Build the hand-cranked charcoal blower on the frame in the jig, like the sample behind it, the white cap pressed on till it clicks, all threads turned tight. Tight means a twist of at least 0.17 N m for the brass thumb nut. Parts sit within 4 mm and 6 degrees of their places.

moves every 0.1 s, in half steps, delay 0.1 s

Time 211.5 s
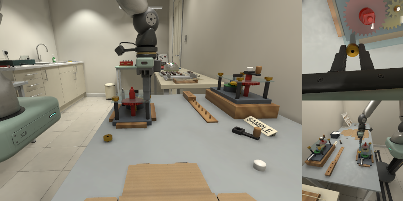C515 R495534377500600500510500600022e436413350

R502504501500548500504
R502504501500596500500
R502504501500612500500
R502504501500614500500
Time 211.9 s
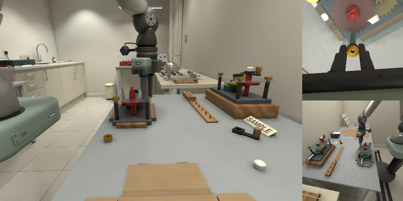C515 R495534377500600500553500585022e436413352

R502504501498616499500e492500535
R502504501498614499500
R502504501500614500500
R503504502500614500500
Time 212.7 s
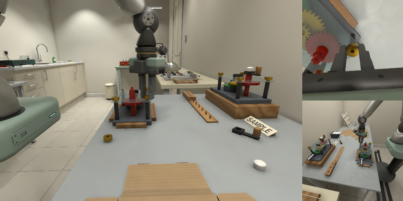C515 R495534377499600500575500434022e433413363

R503502499501614498500e492506535
R503502499501614498500
R503502499498614499500
R503502499498616499500
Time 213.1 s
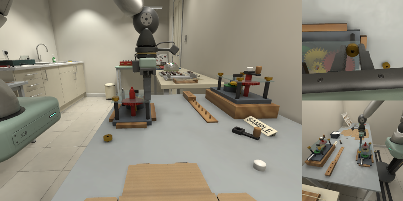C515 R496534377500600500499500400022e431413370

R503502499500616500500
R503502499500614500500
R503502499498614499500
R503502499498616499500
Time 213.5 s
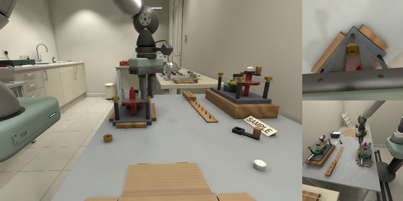C515 R496535377500600500423500437022e429415376

R501502498498614499500
R501502498498614499500e491518545
R501502498500614500500
R501502498500614500500
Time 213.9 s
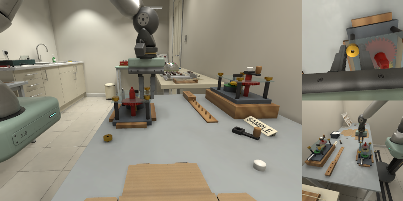C515 R496535377500600500402500518022e427417384

R501502498498616499500
R501502498497608501500
R501502498500566500500
R501502498500522500500
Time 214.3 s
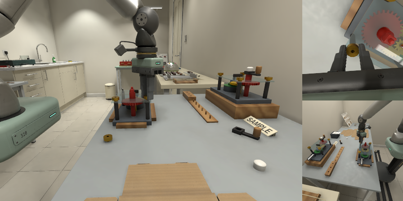C515 R496535377500600500444500583022e425422393

hold
hold
R501502498500452500511e504494489
R501502498500402500500
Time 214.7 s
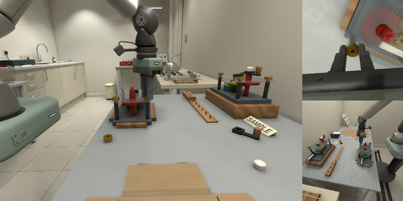C515 R496535377500600500443500582022e425422394

R500502500500384500500
R502498501500382500500
R500498500500384500500
R500500500500384500500
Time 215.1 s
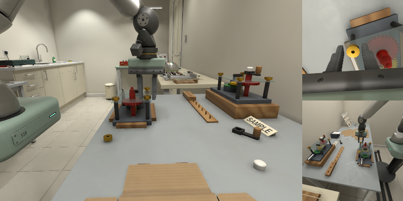C515 R496535376500600500400500508033e427418386

R500500500500384500500
R502500501500384500500
R500500500500382500500
R500500500500382500500
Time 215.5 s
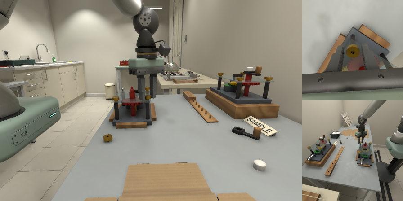C515 R496535376500600500431500428033e429415377

R500500500499384502500e507496474
R500500500500384500500
R499500502502384501500
R500500500502384501500
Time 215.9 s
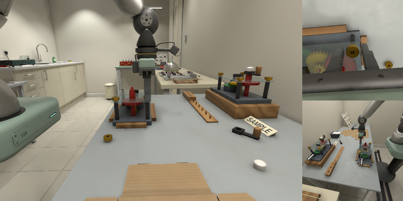C515 R496535377500600500514500401033e431414370

R502500501500384500500
R500500500500384500500
R500500500500384500500
R500500500500384500500e506498481
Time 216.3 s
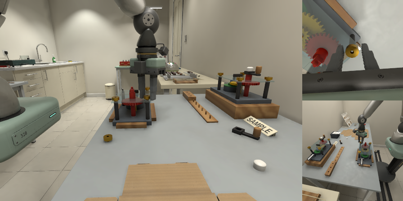C515 R496535377500600500586500449033e433413363

R498500499500382500500
R500500500500382500500
R500500500500384500500
R500500500500384500500
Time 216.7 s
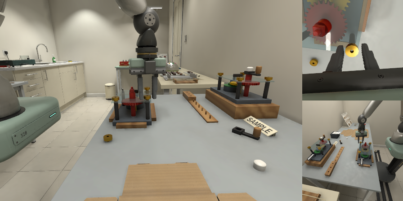C515 R496535377500600500593500536033e434413358

R500500500500384500500
R500500500500400500483
R500500500500484500500
R500500500500572500500
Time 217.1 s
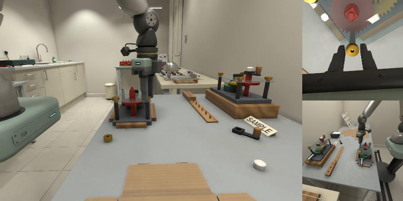C515 R496535376500600500545500589024e436413352

R500500500500610500500e490498531
R500500500500618500500
R502500501500618500491
R502500501500618500500
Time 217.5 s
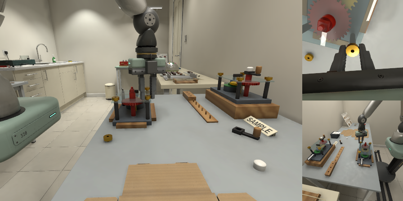C515 R496535376500600500596500528024e434413357

R502500501500616500500
R502500501500616500500
R503502502498618499500
R503502502498618499500
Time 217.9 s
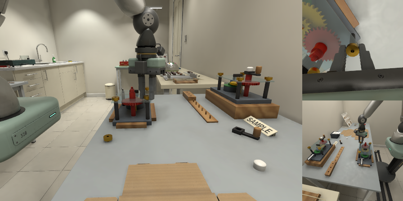C515 R495535376500600500582500443024e433413362

R503502502500616500500e493504533
R504502500501616498500
R504502500499618497500
R504502500498616499500
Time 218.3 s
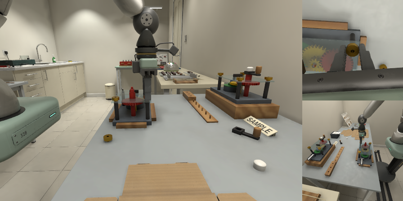C515 R495535377499600500506500400024e431413369

R504502500498616499500
R505502498498616499500
R504502497498618499500e491512541
R504502497498618499500
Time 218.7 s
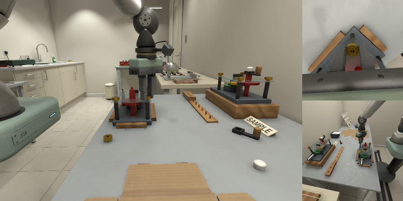C515 R495535377499600500426500433024e429415375

R504502497498616499500
R504502497498618499500
R502502497498618499500
R502502497498616499500e491522550
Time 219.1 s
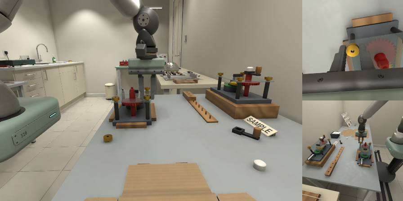C515 R496535377500600500401500516024e427418384

R502502497500616500500
R501502498500610500500
R501502498497568501500
hold
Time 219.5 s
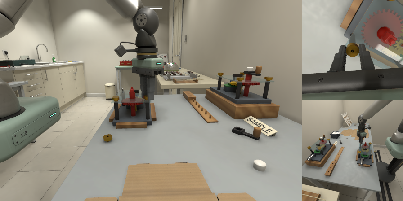C515 R496535377500600500444500583024e425422394

R501502498500504500500
hold
hold
R501502498500448500510
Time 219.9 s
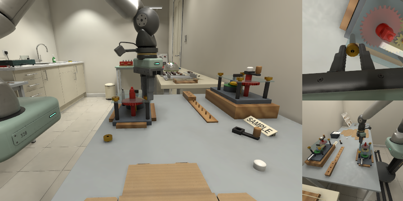C515 R496535377500600500448500586024e425423395

R501502498500398500500
R501500498500384500500
R499498502500384500500
R500500500500384500500
